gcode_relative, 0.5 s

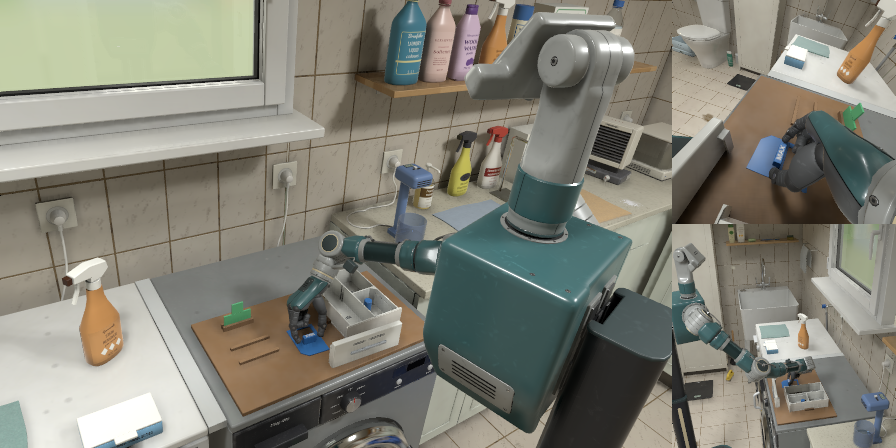R 524 -128 34, -36 12 -93, 32 95 0, 28, tips 15 17 124, 15 77 125, 7 44 74, -10 40 66, -22 39 59. Camera -130 594 896, 56 -67 -49, -73 -68 9

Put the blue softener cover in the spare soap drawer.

G91 G1 X0.0 Y0.0 Z0.0 A0.0 B0.0 C0.0 S18.7
M100 (thumb) 0.0 7.2 0.0
M100 (index) 0.0 -5.9 0.0
